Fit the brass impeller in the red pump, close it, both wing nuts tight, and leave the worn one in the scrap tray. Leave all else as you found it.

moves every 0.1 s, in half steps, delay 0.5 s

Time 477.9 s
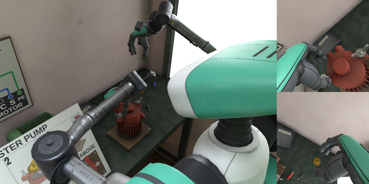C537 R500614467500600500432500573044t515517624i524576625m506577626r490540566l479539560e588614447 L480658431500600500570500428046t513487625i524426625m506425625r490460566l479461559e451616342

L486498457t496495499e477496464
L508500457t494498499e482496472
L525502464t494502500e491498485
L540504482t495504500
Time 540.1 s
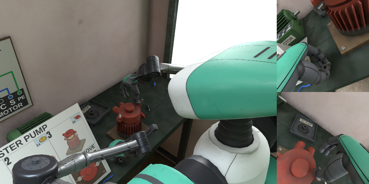C537 R492657448500600499430501571042t517517625i524574625m507574625r490540565l479539559e592627445 L483693394500600500579501439013t516467624i525439626m506439625r490457556l478458551e442619326

R495498493t485531492 L499412506m500506498e501456492
R492494479t484531491 L499438506i498511496
R491486485t487528491 L500468504t502486495i498511496m499504498
R496484496t490521492 Lt501489497i499510497m500503499
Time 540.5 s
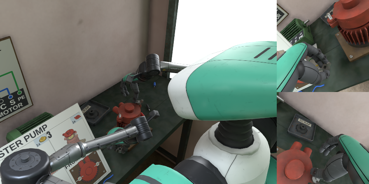C537 R492656451500600499429501571045t524514625i524574625m507574625r490540565l479539559e593627445 L483674394500600501579501439013t516467624i525439626m506439625r490457556l478458551e440610324

R500490500t495501499
Rt506481507 Li499509497m500502499
Rt508476508
Rt508481505
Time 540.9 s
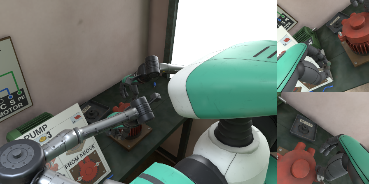C537 R491656447500600500430500571028t514531622i524574625m507574625r490540565l479539559e592627445 L483657394500600501579501439012t516466624i524438626m507440625r490457556l478458551e440601322

Rt505484503
R502500498t504483502 L500496502
R503480506t502486502 L500480522500504500500
R500456522500498500500t500498500 L498460546500508500500
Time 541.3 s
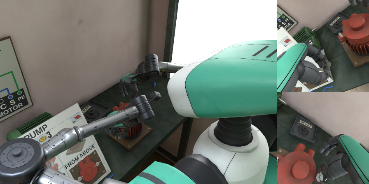C537 R491654447500600500430500571024t509535621i524574625m507574625r490540565l479539559e591626445 L483657395500600500579500439013t516467624i524439626m506439625r490457556l478458551e440601322

R497448552500496500500t499502500 L498448570500510500500
R495452580500494500500t499504500 L496446584500512500500
R495456596500492500500 L496470592500514500500
R495456596500492502500 L496502592500514500500t503486495i498509497m500504498e524502548
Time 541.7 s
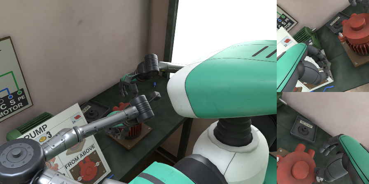C537 R490654447500600500430500571041t516518624i524574625m507574625r490540565l479539559e590626445 L483657395500600500579500439013t515467624i524439626m506439625r490457556l478458551e440601322

R497460582500492502500 L498528570502510500500t503484495i498510497m500505498e519510538
R498468566502494500500 L498536542t503483494i498511497
R499480538 L499526516502502500500
R499492514 L500510504t502486496i498511497m500504499
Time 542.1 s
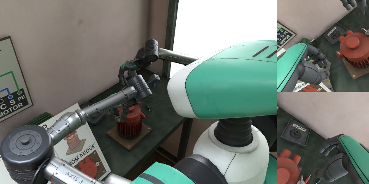C537 R490644459500600500427500569041t516518625i524574625m507574625r490540565l479539559e590622446 L482647410500600500574500433013t515467624i524439626m506439625r490457556l478458551e443598328

Lt501489497i498510497m500503500
Lm500503499
hold
L498508498t502488496i498509497
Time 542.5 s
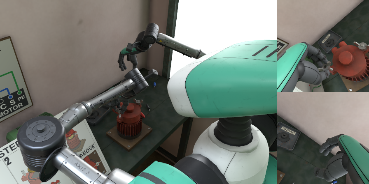C537 R489637475500600500424500565040t516519625i524574625m507574625r490540565l479539559e588618446 L482652422500600499570500429012t516466624i524438626m506439624r490457556l478458551e447599336

L496516496
L496518496
L498514498
L500514500
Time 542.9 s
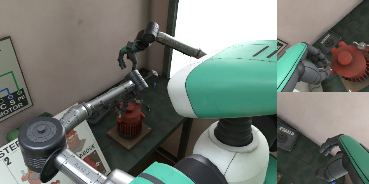C537 R489636476500600500424500565040t516519625i524574625m507574625r490540565l479539559e587618446 L482653423500600500570500428013t515467624i524438626m506439625r490457556l478458551e447600337

L502518500
hold
hold
L500504498t501486496i498510497
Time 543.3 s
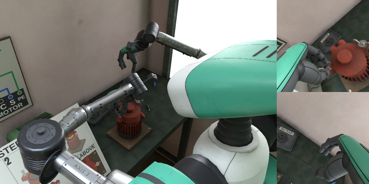C537 R489636476500600500424500565040t516519625i524574625m507574625r490540565l479539559e587618446 L481656422500600500570500428012t516466624i524438626m506439625r490457556l478458551e447601336

Lt501485495i498511496m500503499
Lt501487496i498509497
L498502500t501495499i499503499m500501500
Lt500501500i500499500m500499500
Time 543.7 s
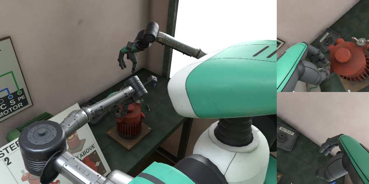C537 R489636476500600500424500565040t516519625i524574625m507574625r490540565l479539559e587618446 L481658422500600500570500428012t516467624i524438626m506440625r490457556l478458551e447603336

Lt500501500i500499500
L496500502t500502500i500498500m500498500
L496498504t500502500i500498500m500497500
L495494506t500505500i500494500m500494500r500500501l500500501
L493492507t500511499i500490499m500489500r500503503l501502503
L493490509t500512499i500491499r500502506l501503504
L493494507t500510500i500494500m500493501r500501504l500501503
L491496507t500503500r500500503l500501502
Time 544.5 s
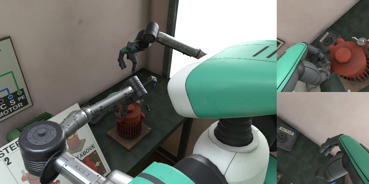C537 R489636476500600500424500565040t516519625i524574625m507574625r490540565l479539559e587618446 L481658422500600500570500428016t515469624i524437626m506439625r490457556l478458551e447603336

L474498500t500499500r500500502l500500502
L458500496t500497500
L459500506r500500502l500500502e491496485
L470498523t500496500r500500502
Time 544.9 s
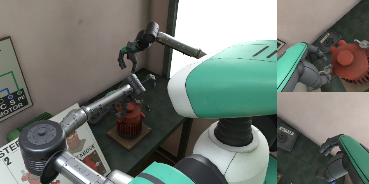C537 R489636476500600500424500565040t516519625i524574625m507574625r490540565l479539559e587618446 L480657424500600500570500428036t515479624i524428625m506429625r490459559l479460553e447603337

L489496537t499495500r500500502l500500502
L508496541t500494500r500500502
L527496535t501494500
L538496524l501500501
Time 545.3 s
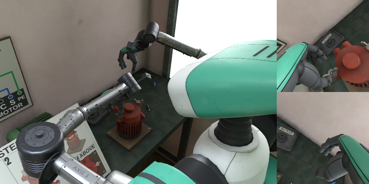C537 R489636476500600500424500565040t516519625i524574625m507574625r490540565l479539559e587618446 L475657424500600500570500428043t515484624i524425626m506426626r490459563l478460556e446603334

L544498504t504496500
L545500488t504499500
L533504471t504502500
L516504459t503505501e488494481
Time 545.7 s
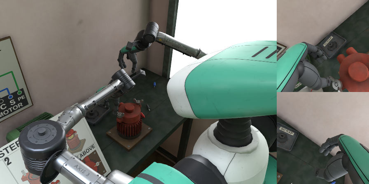C537 R489636476500600500424500565040t516519625i524574625m507574625r490540565l479539559e587618446 L472656430500600500570500428042t513483624i524425626m506426626r490459565l478461558e448602338

L496506457t502507501e481494470
L483504464t500508501e481498470
L472506475t498507500e482502472
L467502487t496505500
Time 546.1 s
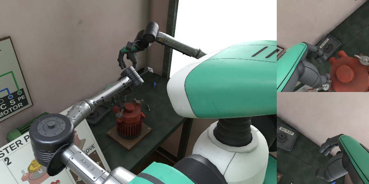C537 R489636476500600500424500565040t516519625i524574625m507574625r490540565l479539559e587618446 L479656432500600500570500428034t514475624i524425626m506426626r490459566l479461559e451603342

L464500499t495503500
L465500511t494500500
L470498525t494498500
R500500500 L481496536t495495499
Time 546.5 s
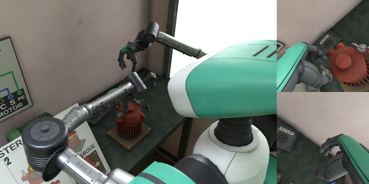C537 R489636476500600500424500565040t516519625i524574625m507574625r490540565l479539559e587618446 L480657424500600500570500428039t520480625i524425626m506426626r490459566l479461559e447602336

L500494540t498494499
L519494538t500493499
L536496527t502493500
L543496514t504494500
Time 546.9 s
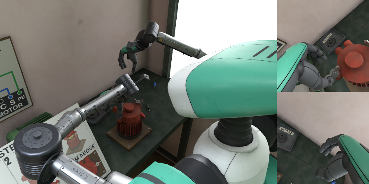C537 R489636476500600500424500565040t516519625i524574625m507574625r490540565l479539559e587618446 L474657424500600500570500428046t517486625i524425626m506426626r490459566l479461559e445602334

L545498494t506496500e511492513
Re498506500 L540500476t507500501e502490500
L524504462t506503501
L504506458t504506501
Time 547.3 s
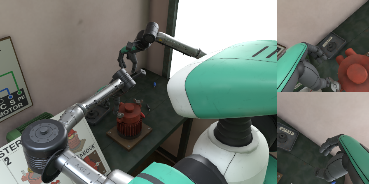C537 R489636476500600500424500565040t516519625i524574625m507574625r490540565l479539559e587618446 L472657431500600500570500428043t510484624i524425626m506426626r490459566l479461559e448603339

L485504463t501507501
L474504472t499507501
L469504483t497506501
L467502493t495504500
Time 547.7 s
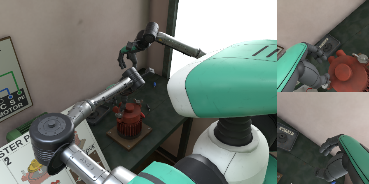C537 R489636476500600500424500565040t516519625i524574625m507574625r490540565l479539559e587618446 L480656431500600500570500428033t514474623i524425626m506426626r490459566l479461559e451602342

L465500507t494502500
L464498519t494499499
L477496532t494497499
L492496539t496494499e516494526
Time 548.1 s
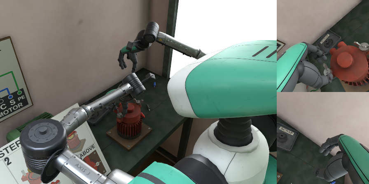C537 R489636476500600500424500565040t516519625i524574625m507574625r490540565l479539559e587619446 L479657424500600500570500428039t520479625i524425626m506426626r490459566l479461559e447602336

L512494541t498493499
L527494535t501492499
L541496518t504493500
L546498502t506495500
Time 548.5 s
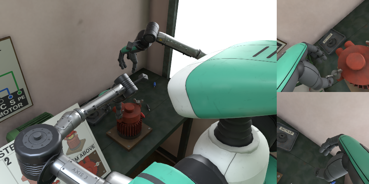C537 R489636476500600500424500565040t516519625i524574625m507574625r490540565l479539559e587619446 L473658425500600500570500428046t516487625i524425626m506426626r490459566l479461559e445603334

L542502482t507499501
L531504467t506502501
L512504459t505505501
L494504459t502506501e481496470
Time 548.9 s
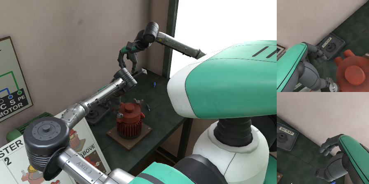C537 R489636476500600501424500565040t516519625i524574625m507574625r490540565l479539559e587618446 L474657432500600500570500428041t509482624i524425626m506426626r490459566l479461559e449602340

L479506468t500507501e481498470
L470504477t498507501e482500472
L467504489t496506500e486500477
L464500499t494503500
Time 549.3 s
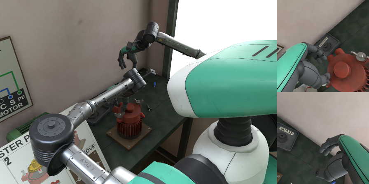C537 R489636476500600500424500565040t516519625i524574625m507574625r490540565l479539559e587618446 L481657430500600500570500428033t516474623i524425626m506426626r490459566l479461559e450603341

L473498508t494500500
L485498511t494497500
L497498510t496495500
L499500506t497494499
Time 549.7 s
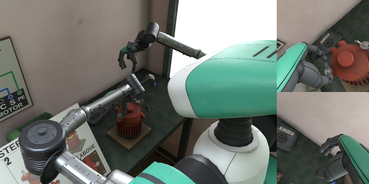C537 R489636476500600500424500565040t516519625i524574625m507574625r490540565l479539559e587619446 L478658424500600500570500428040t520481625i524425626m506426626r490459566l479461559e446602336

Lt498493499
Lt499493499
Lt500493499
Lt501494499
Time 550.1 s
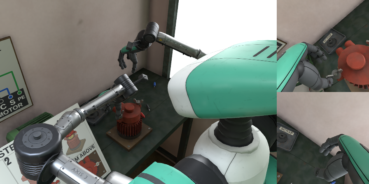C537 R489636476500600500424500565040t516519625i524574625m507574625r490540565l479539559e587618446 L473658424500600500570500428046t515487625i524425626m506426626r490459566l479461559e445602334

L497498512t502494499
L495494536
L502494548t502495500
L520494540t503495500
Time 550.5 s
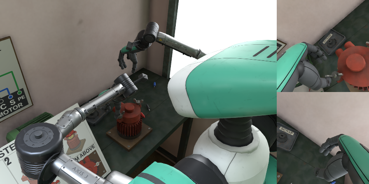C537 R489636476500600500424500565040t516519625i524574625m507574625r490540565l479539559e587618446 L473658425500600500570500428042t512483624i524425626m506426626r490459566l479461559e446603334

L538498520t504496500
L546498498t505499500
L542500480
L527502464t504504501e493492489
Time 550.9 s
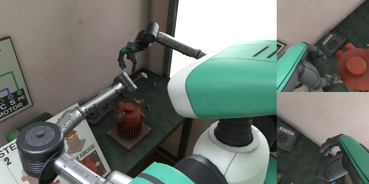C537 R489636476500600501424500565040t516519625i524574625m507574625r490540565l479539559e587618446 L472658428500600500570500428040t512481624i524425626m506426626r490459566l479461559e447603336

L508504459t502506501
L489506461t501507501
L477506470t498508501
L470504479t497507501
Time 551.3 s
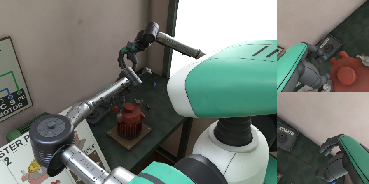C537 R489636476500600500424500565040t516519625i524574625m507574625r490540565l479539559e587618446 L478657433500600500570500428034t514474623i524425626m506426626r490459566l479461559e451603342

L473502490t495505501
L480500500t494502500
L483500509
L481500514t495498499
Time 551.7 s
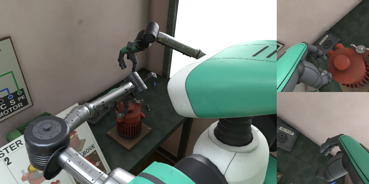C537 R489636476500600500424500565040t516519625i524574625m507574625r490540565l479539559e587619446 L481657426500600500570500428036t519477624i524425626m506426626r490459566l479461559e448602338

L480500518t496496499
L486500527t496494499
L491498527t498491499
Lt500489500
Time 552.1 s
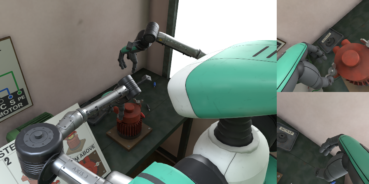C537 R489636476500600500424500565040t516519625i524574625m507574625r490540565l479539559e587619446 L476658423500600500570500428044t518485625i524425626m506426626r490459566l479461559e446603334

L497498510t503485500
Lt505483499
Lt506481499
Lt507479498
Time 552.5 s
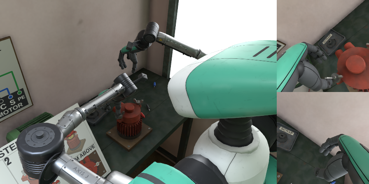C537 R489636476500600501424500565040t516519625i524574625m507574625r490540565l479539559e587618446 L473658427500600500570500428048t513489624i524425626m506426626r490459566l479461559e446603336

Lt508478498
Lt509477497
Lt509476497
L495498508t510475497
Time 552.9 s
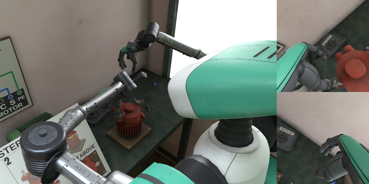C537 R489636475500600501424500565040t516519625i524574625m507574625r490540565l479539559e587618446 L473658428500600499570500428050t509491624i524425626m506426626r490459566l479461559e447604337

Lt510475496
Lt510474496
Lt511474495
L499498516t511474495
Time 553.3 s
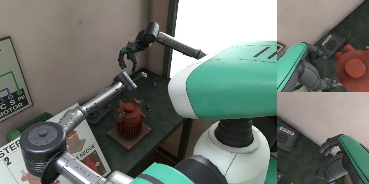C537 R489636475500600501424500565040t516519625i524574625m507574625r490540565l479539559e587619446 L473658428500600499569500428047t510488624i524425626m506426626r490459566l479461559e447604337

L502498526t511474495
L507498533t512473494e516494524
L511498535t514473494
L509496533t517472494
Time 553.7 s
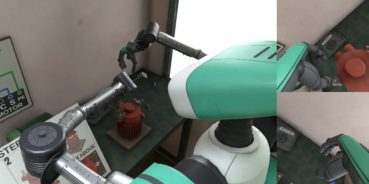C537 R489636475500600501424500565040t516519625i524574625m507574625r490540565l479539559e587619446 L473658428500600499569499428044t512485624i524425626m506426626r490459566l479461559e447604337

L508496527t521471494
L499496512t524470494
L485494489t526469493
L480490478t526469493
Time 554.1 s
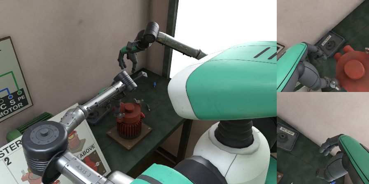C537 R489636475500600501424499565040t516519625i524574625m507574625r490540565l479539559e587618446 L473659429500600499569499428043t508484624i524425626m506426626r490459566l479461559e448604338

L485484485t521472492
L496482498t515481493
L500490498t495511504
Lt487523507
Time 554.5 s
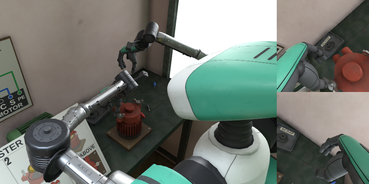C537 R489636475500600501424499565040t516519625i524574625m507574625r490540565l479539559e587618446 L473659430500600499569500427043t506484624i524425626m506426626r490459566l479461559e449603339

Lt485523507
Lt490514503
Lt494512502
Lt498505500
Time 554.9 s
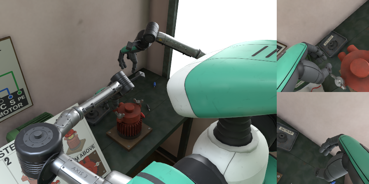C537 R489636476500600500424500565040t516519625i524574625m507574625r490540565l479539559e587618446 L471657427500600500569500428014t531455617i524425626m506426626r490459566l479461559e446603335

L502500498t499501500
L502500498
Lt500499500
hold
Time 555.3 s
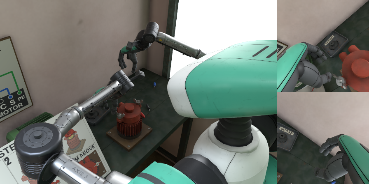C537 R489636476500600500424500565040t516519625i524574625m507574625r490540565l479539559e587618446 L470656427500600500570500428036t517477624i524425626m506426626r490459566l479461559e446602334

hold
L507472491t500504500i500496500m500495500e499482494
L516444477t500510500i500490500m500490500e497468488
L532428455e494462477
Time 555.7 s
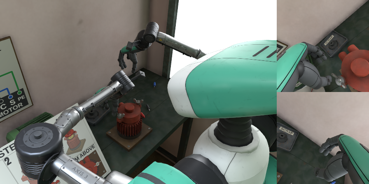C537 R489636476500600500424500565040t516519625i524574625m507574625r490540565l479539559e587618446 L471656427500600500570500428040t515481625i524425626m506426626r490459566l479461559e446603334

L546434438e492466473
L548440436
L539454445
L523472468
hold
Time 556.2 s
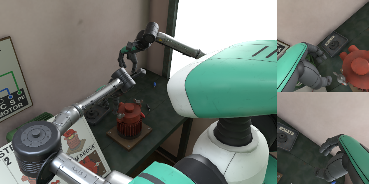C537 R489636476500600500424500565040t516519625i524574625m507574625r490540565l479539559e587619446 L472651425500600500570500428048t515484625i524421626m506421626r490459566l479461559e445599333

hold
hold
hold
hold
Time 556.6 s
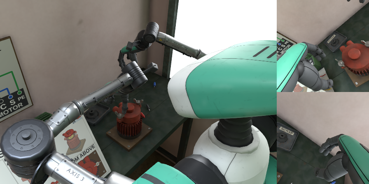C537 R489636476500600500424500565040t516519625i524574625m507574625r490540565l479539559e587619446 L481639413500600501570501428060t515491625i524416626m506416626r490459566l479461559e444593328

hold
hold
L500498500
hold
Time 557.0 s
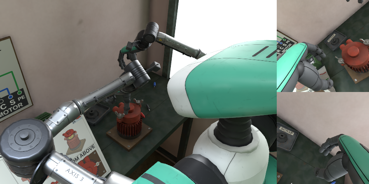C537 R489636476500600500424500565040t516519625i524574625m507574625r490540565l479539559e587618446 L482638411500600500570500428060t515491625i524416626m506416626r490459566l479461559e444593328

hold
hold
hold
hold
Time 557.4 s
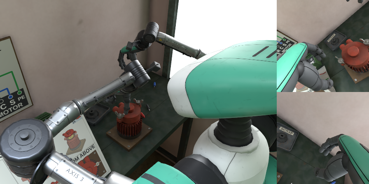C537 R489636476500600500424500565040t516519625i524574625m507574625r490540565l479539559e587618446 L482638411500600500570500428060t515491625i524416626m506416626r490459566l479461559e444593328

hold
hold
hold
hold
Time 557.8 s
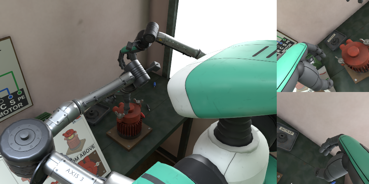C537 R489636476500600500424500565040t516519625i524574625m507574625r490540565l479539559e587618446 L482637411500600500570500428060t515491625i524416626m506416626r490459566l479461559e444593328

done
